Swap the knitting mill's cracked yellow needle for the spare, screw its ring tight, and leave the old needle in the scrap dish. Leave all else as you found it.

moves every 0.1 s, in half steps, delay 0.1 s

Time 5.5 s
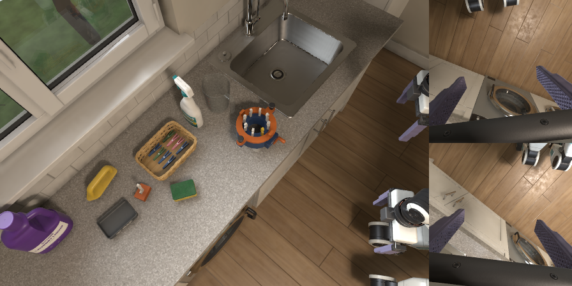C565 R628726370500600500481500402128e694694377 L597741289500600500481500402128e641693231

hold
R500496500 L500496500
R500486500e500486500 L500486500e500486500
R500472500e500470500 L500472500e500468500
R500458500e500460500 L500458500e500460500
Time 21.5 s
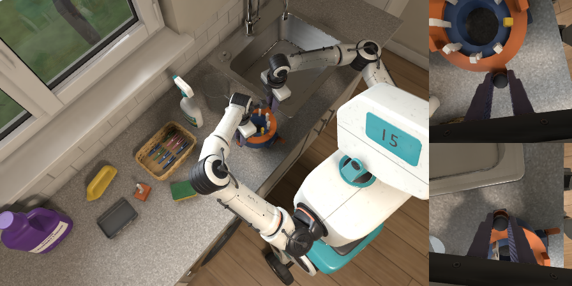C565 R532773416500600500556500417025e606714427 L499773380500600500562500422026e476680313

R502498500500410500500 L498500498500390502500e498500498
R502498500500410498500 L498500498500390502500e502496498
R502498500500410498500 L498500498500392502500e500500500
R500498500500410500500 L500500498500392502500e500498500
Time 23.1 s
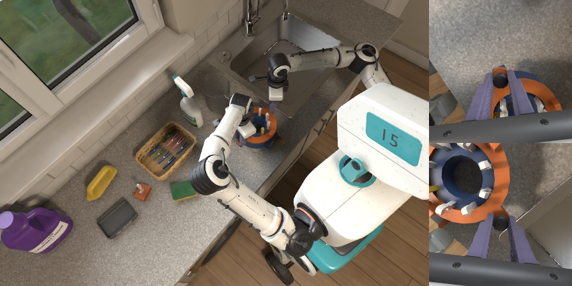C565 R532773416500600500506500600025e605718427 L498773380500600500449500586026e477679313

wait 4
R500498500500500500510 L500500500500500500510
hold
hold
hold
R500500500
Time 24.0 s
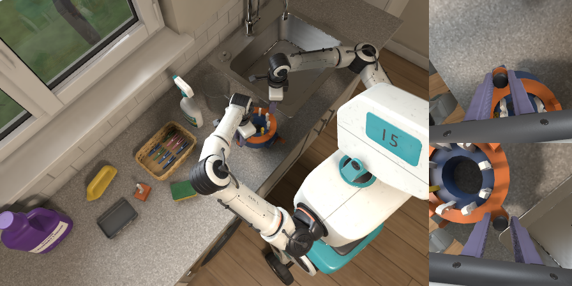C565 R532773416500600500507500600035e605717427 L498773380500600500449500586035e477679313

hold
R500500500500524500500 L500500500500524500500
R500500500500568500500 L500500500498566500500
R500500500500598500500 L500500500498594500500
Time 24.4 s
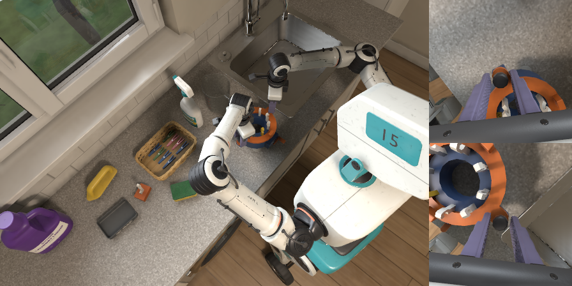C565 R532773416500600500521500598035e605717427 L498773380500600500462500593036e476680313

R500500500500608498500e498490498 L500500500500604500500
R500500500500608498500 L500500498500606500500
R500500498500608500500 L500500498500604500500
R500500500500610500500 L500500502500604500500e486520501
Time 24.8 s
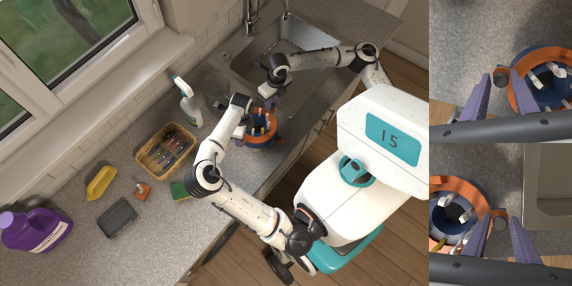C565 R532773416500600500586500551035e605716427 L498773380500600500540500592036e472686313

R500500500500608500500 L500502500500604500500
R500500500502608500500e504492500 L500500500500604500500
R500500500502608500500 L500500500500604500500
R500500500500608500500e498488498 L500500500500604500500
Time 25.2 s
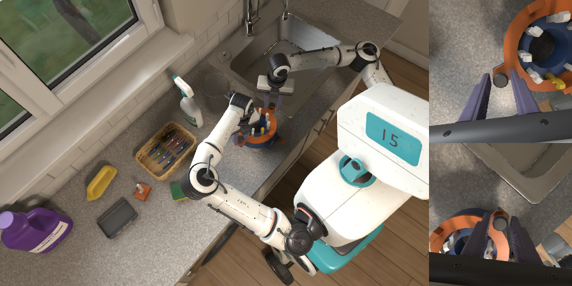C565 R532773416500600500595500470035e605715427 L499773380500600500594500535036e469691313

R500500500498608500500 L500502500498604500500
R500498500500608500500 L500500500498604500500e494516501
R500500500500610500500 L500500500500604498500
R500500500500610500500 L500500500500604498500
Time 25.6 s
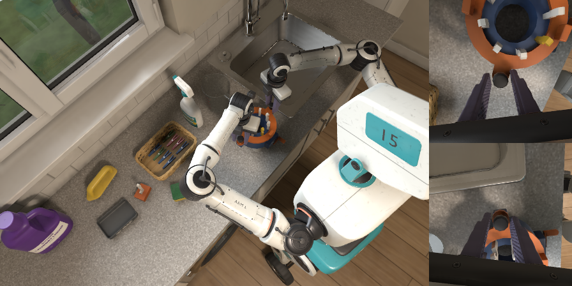C565 R532773416500600500542500409035e606714427 L498773380500600500590500457036e467695313

R500500500500608500500e498488498 L500500500500604500500
R500500500500608500500 L500500500500604500500
R500500500500608500500 L500500500500604500500e496512502
R500500500500608500500 L500500500500604500500
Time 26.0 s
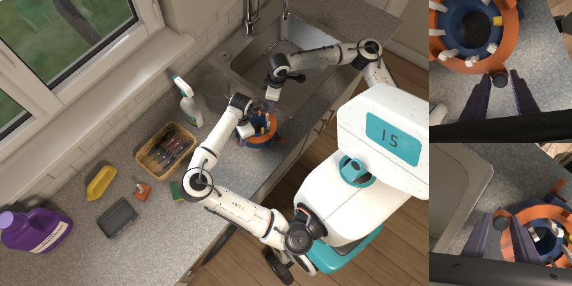C565 R532773416500600500461500408035e606712427 L499773380500600500532500405036e465700313

R500500500500608500500 L500500500500606500500
R500500500500608500500e502488498 L500500500500606500500
R500500500500608500500 L500500500498604500500
R500500500500608500500 L500500500500604500500e500508504
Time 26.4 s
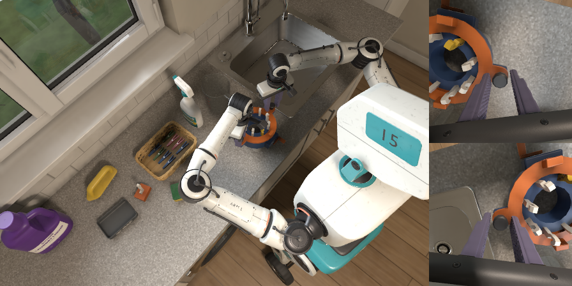C565 R532773416500600500405501467035e606710426 L498773380500600500453500412036e463703313

R500500500500608502500 L500502500500604500500
R500500500500608502500e504486498 L500500500500604502500
R500500500500608500500 L500500500500604500500
R500500500500584500500 L502500500500580500500
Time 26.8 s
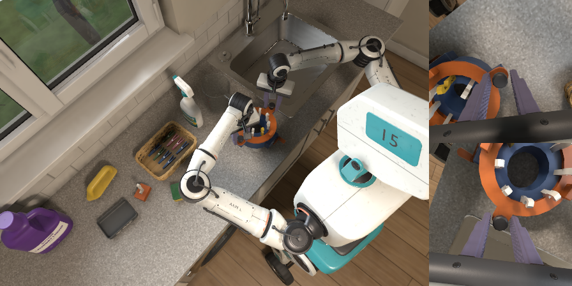C565 R532773416500600500412500548035e606708426 L499773380500600500404500472036e463706314

R500500500500540500500 L498500500500538500500
L500500500
hold
hold
hold
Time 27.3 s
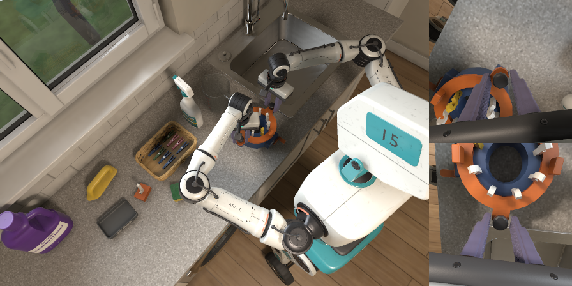C565 R532773416500600500429500571035e606707426 L498773380500600500400500499036e463707314

hold
R500502500
hold
R500502500
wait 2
R500500500500500500465 L500500500500500500465
hold
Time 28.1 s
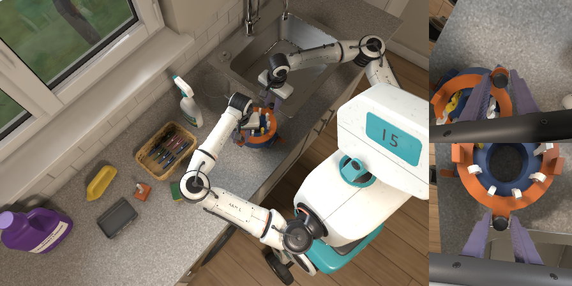C565 R532773416500600500429500570035e606707426 L498773380500600500400500499036e463707314

hold
hold
hold
hold
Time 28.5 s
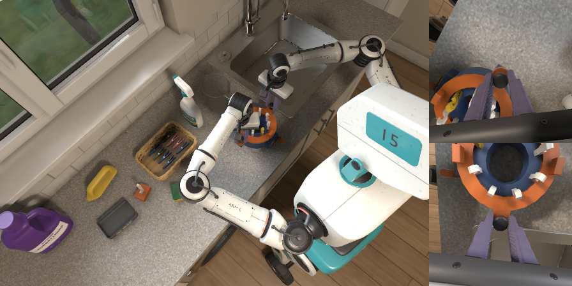C565 R532773416500600500429500570026e606707426 L499773380500600500400500499026e463707314

R500500500500492500500 L500500500500492500500
R500500500500454500500 L500500500500456500500
R500500500500414500500e502506502 L500500500500416502500e504484498
R500500500500396500500 L500500500500398502500
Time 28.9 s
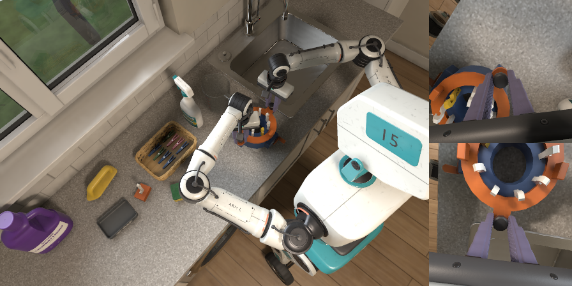C565 R532773416500600500419500559025e606708426 L499773380500600500401500484026e463707314

R500500500500392500500 L500500500500396500500
R500500500500392500500e500508502 L498500500500396500500
R500500500500392500500 L498500500500396502500
R500500500498390500500 L498500500500396502500e506480499
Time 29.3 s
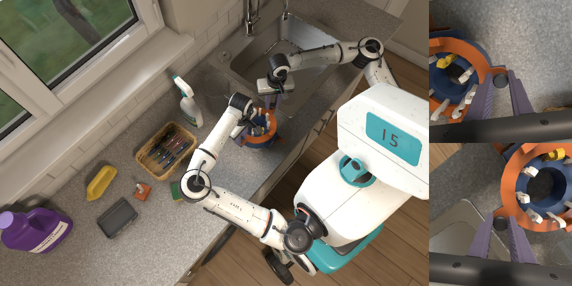C565 R532773416500600500402500481025e606710426 L499773380500600500442500418026e463704313

R500500500498390500500 L498500500500396500500
R500500500500392500500e500504500 L498500500500394500500
R500500500500392500500 L498500500500394500500
R500500500500392500500 L498500500500396500500e506480499
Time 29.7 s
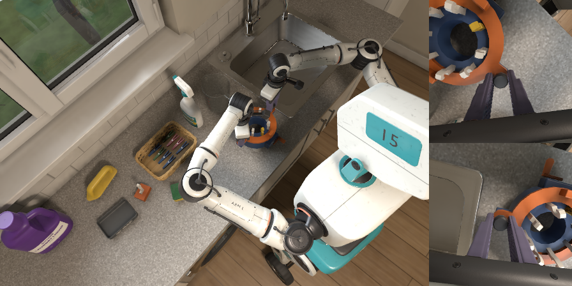C565 R532773416500600500448500414025e606711427 L499773380500600500519500402026e464701313

R500500500500392500500 L498500498500396500500
R500500500500392500500 L498500498500394500500
R500500500500390500500e498504500 L498500498500394500500
R500500500500390500500 L498500498500396500500e510478499
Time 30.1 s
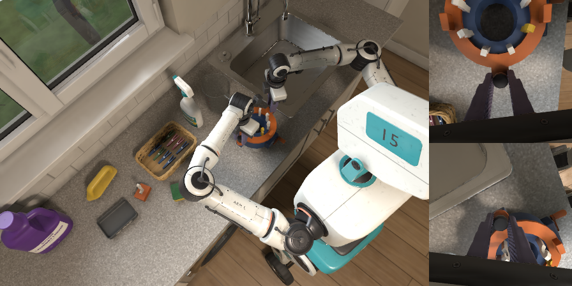C565 R532773416500600500529500404025e606714427 L499773380500600500584500446026e466697313

R500500500500392500500 L500500498500396500500
R500500500500392500500 L500500498500396500500
R500500500500392500500 L500500498500396500500
R500500500500392500500e500504500 L500500498500396500500e512476499
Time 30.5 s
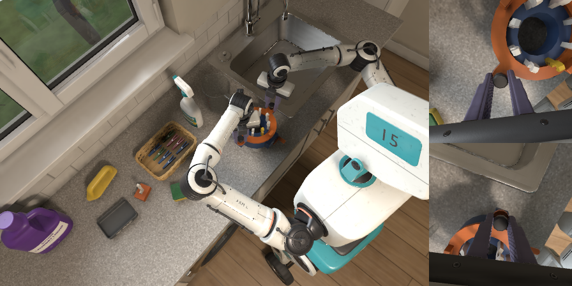C565 R532773416500600500590500457025e605715427 L499773380500600500597500523026e468693313

R500500500500392500500 L500500498500396500500
R500500500500392500500 L500500498500394500500
R500500500500390500500e498504500 L500500498500394500500
R500500500500390500500 L500500498500396500500e518472498
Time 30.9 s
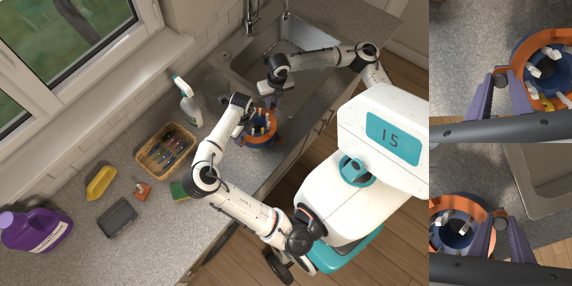C565 R532773416500600500593500538025e605717427 L498773380500600500551501586026e470688313

R500500500500392500500 L500500498500396500500
R500500500500392500500 L500500500502396500500
R500500500500398500500 L500500500502404500500
R500500500500438500500e500498500 L500500500500440500500
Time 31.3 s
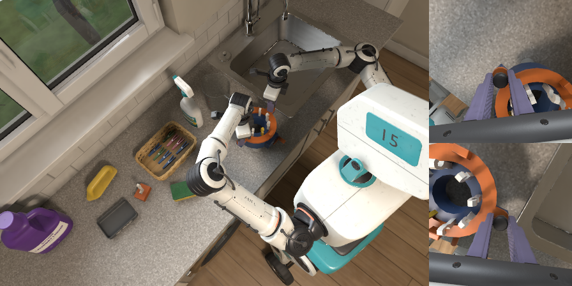C565 R532773416500600500534500594025e605718427 L498773380500600499473501596026e474682313

R500500500500480500500
hold
hold
R500500500500500500510 L500500500500500500510
hold
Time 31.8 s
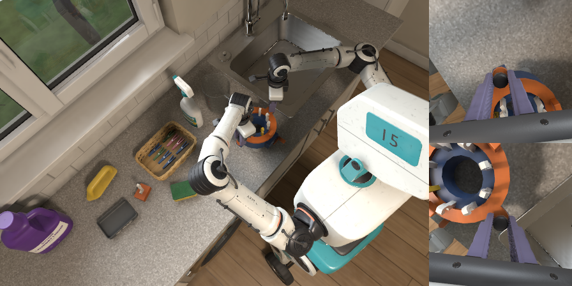C565 R532773416500600500506500600025e605718427 L498773380500600499449501586026e476680313

hold
hold
hold
hold
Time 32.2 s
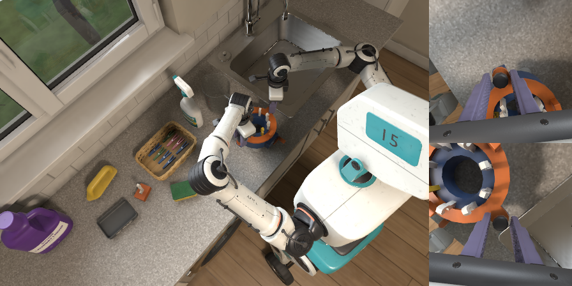C565 R532773416500600500506500600035e605717427 L498773380500600499449501586036e476680313

R500500500500524500500 L500500500500524500500
R500500500500568500500 L500500500500566500500
R500500500500600500500 L500500500500596500500
R500500500500608500500e500494500 L500500500500604500500
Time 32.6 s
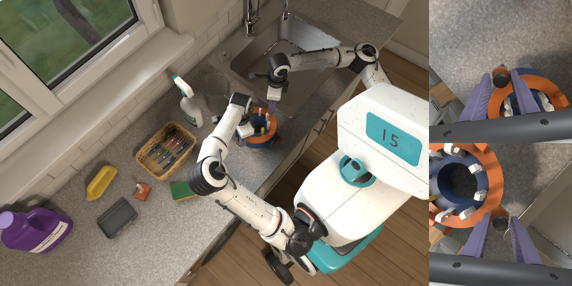C565 R532773416500600500530500595035e605718427 L499773380500600499471501596036e474682313

R500500500500608500500 L500500500500604500500
R500500500500608500500e498488498 L500500500500604500500
R500502500500608500500 L500502500500604500500e488522497
R500498500500608500500 L500500500500604500500
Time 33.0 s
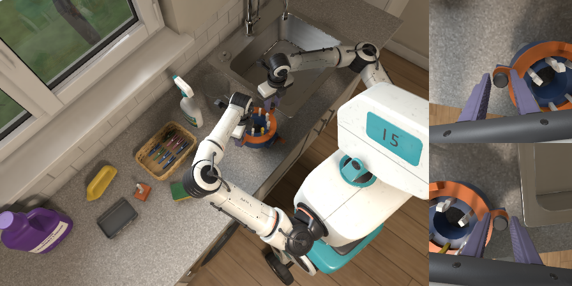C565 R532773416500600500591500542035e605716427 L499773380500600499548501587036e470688313

R500498500500608500500 L500500500500604500500
R500500500500610500500 L500500500500604498500
R500500500500610500500e500492498 L500500500500604498500e492516499
R500500500500608500500 L500500500500604500500
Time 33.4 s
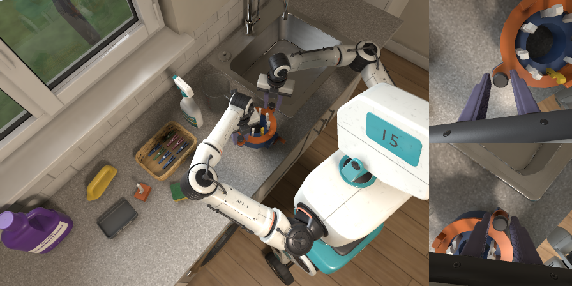C565 R532773416500600500592500460035e606715427 L499773380500600500597500526036e467693313

R500500500500608500500 L500500500500604500500
R500500500500608500500e500490498 L500500500500604500500
R500500500500608500500 L500500500500604500500
R500500500500608500500 L500500500500606500500e494516503
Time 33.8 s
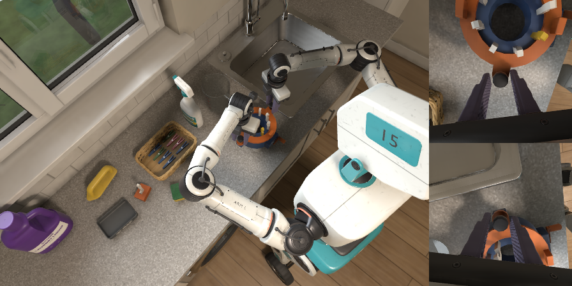C565 R532773416500600500532500405035e606713427 L498773380500600500586500448036e466697313

R500500500498608500500 L500500500500604500500
R500500500498608500500 L500502500500604500500
R500500500500608500500e502490498 L500502500498604500500e498512504
R500500500500608500500 L500500500498604500500
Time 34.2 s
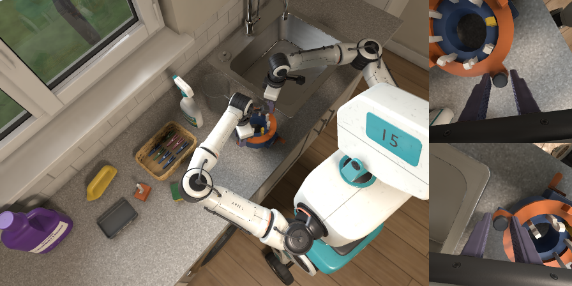C565 R532773416500600500451500413035e606712427 L498773380500600500522500402036e464701313

R500500500500608500500 L500498500500604500500
R500500500500610500500e500488498 L500500500500604500500
R500500500500608500500 L500500500500604500500
R500500500500608500500 L500500500500606500500
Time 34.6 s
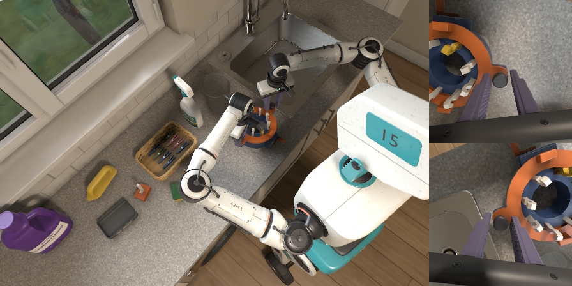C565 R532773416500600500403500478035e606710426 L498773380500600500445500416036e463704313

R500500500500608500500e502488498 L500500500500606500500e500508502
R500500500500608500500 L500502500500604500500
R500500498500584500500 L500500500500580500500
R500500500500540500500 L500500500500538500500
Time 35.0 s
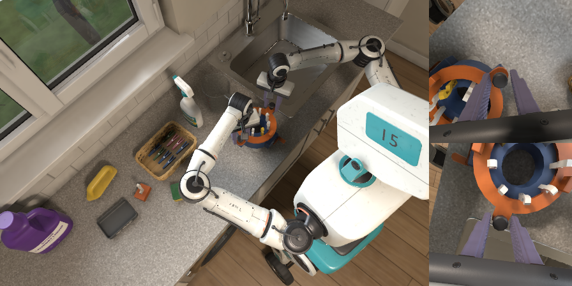C565 R532773416500600500418500557035e606707426 L498773380500600500402500482036e463707314

hold
hold
R500500500500498500465 L500500500500498502465
hold
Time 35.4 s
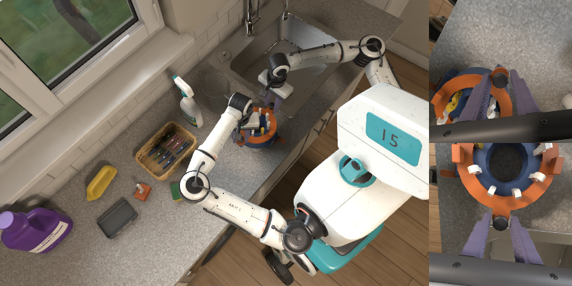C565 R532773416500600500429500571035e606707426 L498773380500600500400500499036e462707314

R500500500500500500500 L500500500500500500500
hold
hold
hold
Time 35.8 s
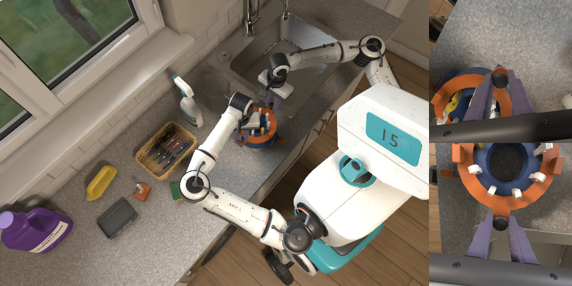C565 R532773416500600500429500571026e606707426 L499773380500600500400500499026e463707314

R500500500500492500500 L500500500500492500500
R500500500500454500500 L500500500500456500500
R500500500500412500500e504506502 L500500500500416500500
R500500500500394500500 L500500500500398500500
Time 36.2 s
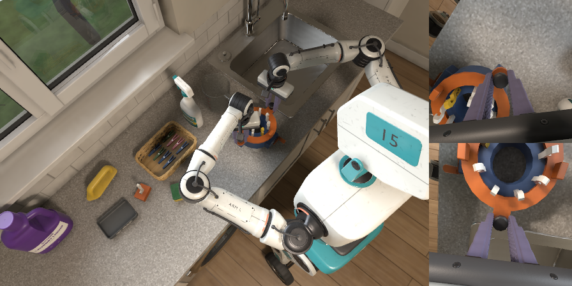C565 R532773416501600500419501559025e606708426 L499773380500600500401500484026e463707314

R500500500500392500500 L500500500500396500500e504484498
R500500500500392500500 L498500500500396500500
R500500500500392500500e504508502 L498500500500396500500
R500500500500392500500 L498500500500394500500
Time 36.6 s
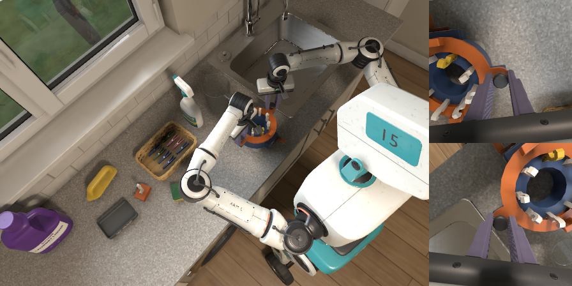C565 R532773416500600500402500481025e606710426 L499773380500600500442500419026e463704314

R500500500498392500500 L498500500500394500500e504482496
R500500500498392500500 L498500500500396500500
R500500500500392500500e500502500 L498500500500396500500
R500500500500392500500 L498500500500396500500
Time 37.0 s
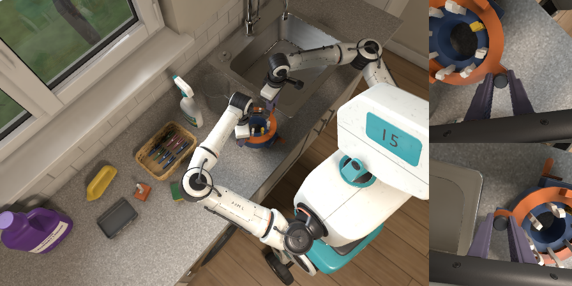C565 R532773416500600500448500414025e605712427 L499773380500600500519500402026e464701313

R502500500500390500500 L498500498500396502500e506480497
R502500500500390500500 L498500498500394502500
R502500500500392500500 L498500498500394502500
R502500500498392500500e500506500 L498500498500396502500e508478499
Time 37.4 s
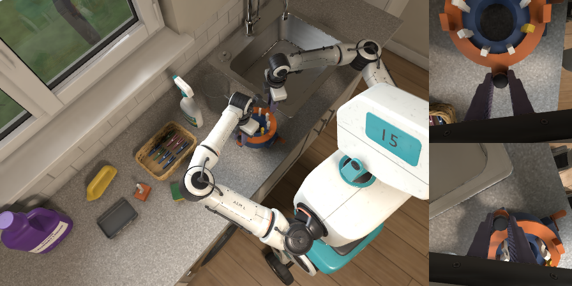C565 R532773416500600500529500404025e606713427 L499773380500600500584500446026e466697313

R502500500500392500500 L498500498500396502500
R502500500500392500500 L500500498500396502500
R500500500500392498500e498506500 L500500498500396502500
R500500502500392498500 L500500498500396502500e514474499
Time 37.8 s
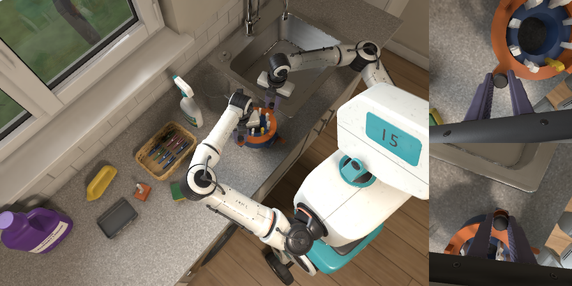C565 R532773416500600500590500457025e606715427 L499773380500600500597500523026e467693313

R500500502500392500500 L500500498500396502500
R500500502500392500500 L500500498500396500500
R500500502500390500500e498502500 L500500498500396500500
R500500502500390500500 L500500498498394500500e520472502
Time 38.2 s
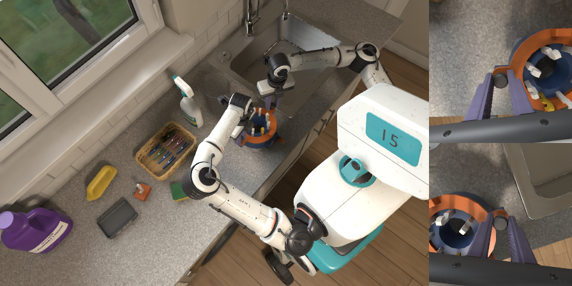C565 R532773416500600500592500538025e605717427 L498773380500600500551500586026e470688312

R500500502500392500500 L500500498498394500500
R500500502500392500500 L500500498500396500500
R500500500500400500500e498500500 L500500500500404500500
R500500500500438500500 L500500500498440500500
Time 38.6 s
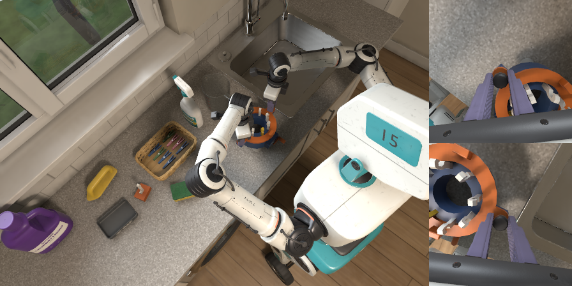C565 R532773416500600500533500594025e605718427 L498773380500600500473500596026e474682312

R500500500500478500500
hold
L500500500500500500500
hold
hold
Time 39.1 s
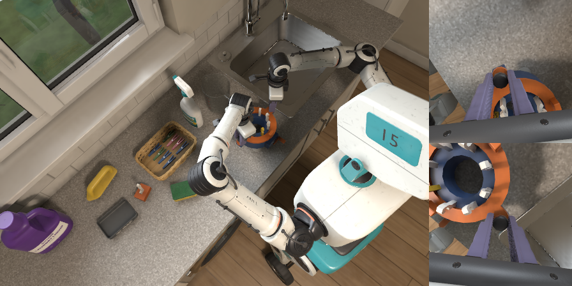C565 R532773416500600500506500600025e605717427 L498773380500600500449500586026e475680312

R500500500500500500510 L500500500500500500510
hold
hold
hold
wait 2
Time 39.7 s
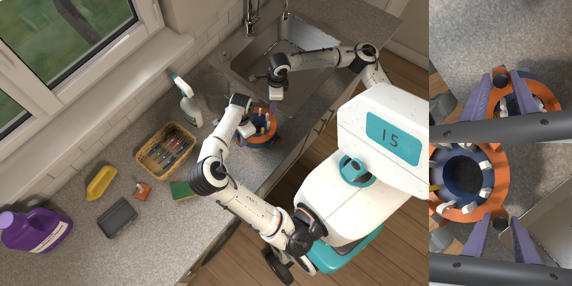C565 R532773416500600500506500600035e605717427 L498773380500600500449500586036e475680312

R500500500500508500500 L500500500500508500500
R500500500500546500500 L500500500500544500500
R500500500500588500500 L500500500498584500500
R500502500500606498500e496492498 L500500500500602500500
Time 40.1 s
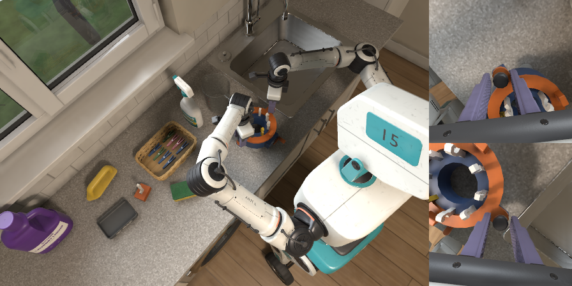C565 R532772416500600500530500595035e605717427 L498773380500600500471500596036e474682312

R500500500500608498500 L500500500500604500500e486522499
R500498500502608500500 L500500498500604500500
R500500500502608500500 L500500500500604500500
R500502500500608500500 L500502500500604500500
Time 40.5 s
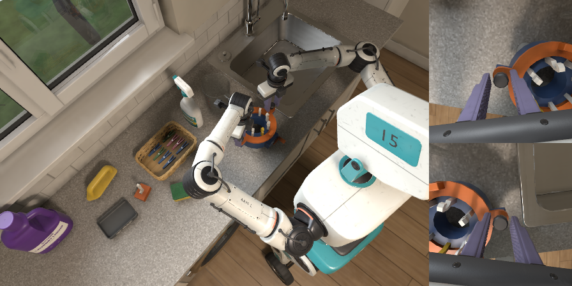C565 R532772416500600500591500542035e605716427 L498772380500600500548500588036e471687312

R500500500500608500500e502496500 L500500502500604500500
R500500500500608500500 L500500500500604500500
R500500500500608500500e500488498 L500500500500604500500
R500500500500610500500 L500502500500604500500e492516499
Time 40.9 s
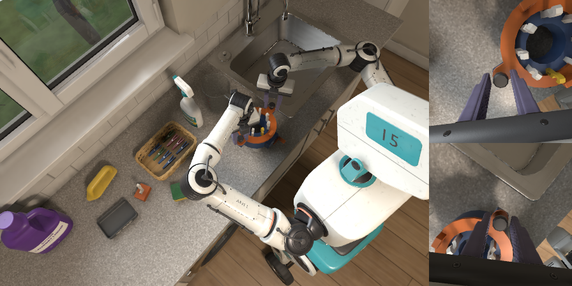C565 R532773416500600500592500461035e605715427 L498773380500600500597500526036e468692313

R500498500500610500500 L500500500500604500500
R500500500500608500500 L500500500500606500500
R500502500500608500500 L500500500500604500500
R500500500500608500500 L500500500498604500500e496514504
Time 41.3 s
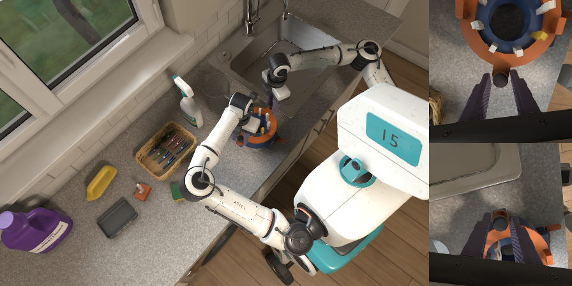C565 R532773416500600500532500405035e606713427 L498773380500600500585500448036e466697313

R500500500500608500500 L500500500498604500500
R500500500500608500500e500488498 L502500500500604500500
R500500500500608500500 L500500500500604500500
R500498500500608500500 L500500500500604500500
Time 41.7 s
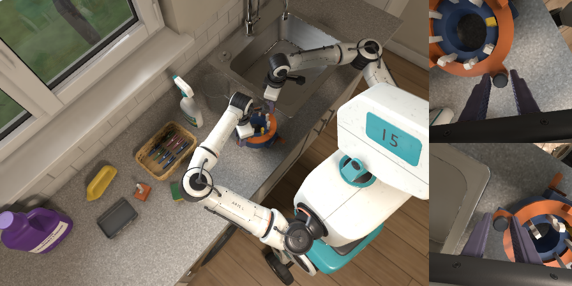C565 R532773416500600500451500413035e606712427 L499773380500600500522500402036e464700313

R500500500500608500500e500490498 L500500500500604500500e498510502
R500500500500608500500 L500502500498604500500
R500500500500608500500 L500500500498606500500
R500500500500610500500e502488498 L500500500500606500500
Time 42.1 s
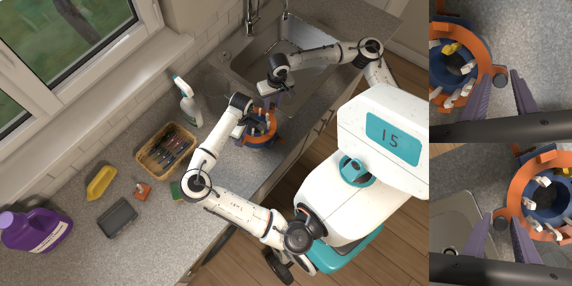C565 R532773416500600500403500477035e606710426 L499773380500600500445500417036e464703313

R500500500500610502500 L500500500500604500500
R500500500500608502500 L500500500500604500500
R500500500500600500500e500488496 L500500500500596500500e500506502
R500498500500562500500 L500500500500560500500
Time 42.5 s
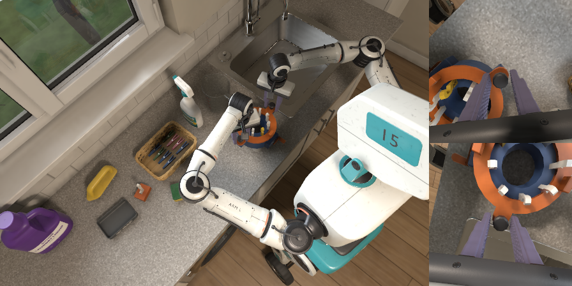C565 R532773416500600500418500557035e606708426 L498773380500600500402500481036e463707314

R500498500500520500500
R500500500
hold
R500500500500500500465 L500500500500500500465
R500500500 L500500500
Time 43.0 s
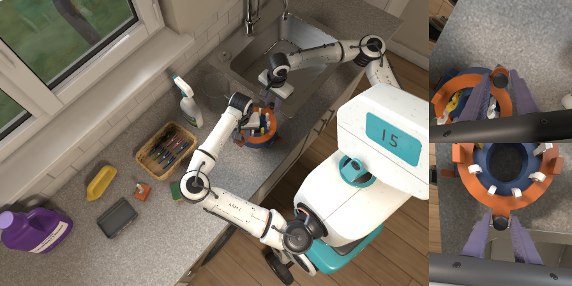C565 R532773416500600500429500570035e606707426 L499773380500600500400500499036e463707314

hold
hold
hold
hold
